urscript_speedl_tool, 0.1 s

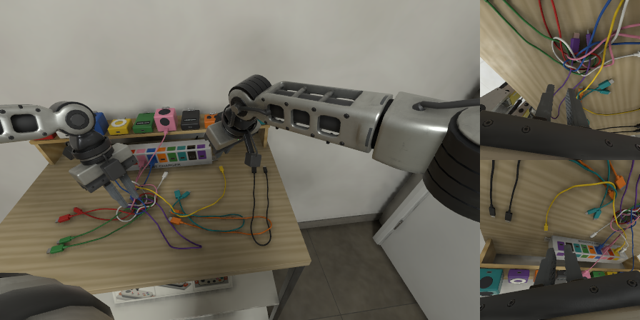R -46 341 414, -31 87 39, -78 0 -63, 15. L -269 407 315, 21 97 -14, 54 0 84, 20. Base. Head 25 42. Camera 503, 0 67 74, 100 0 0

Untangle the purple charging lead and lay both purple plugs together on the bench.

speedl(in_tool([0.000, 0.000, 0.000, 0.00, 0.00, 0.00]), a=5) # right
rq_move(220) # right
speedl(in_tool([-0.086, 0.024, 0.052, 0.02, 0.00, 0.08]), a=5) # left
rq_move(208) # left
set_base([0.000, 0.000, 0.00])
set_head([0.00, 0.00])
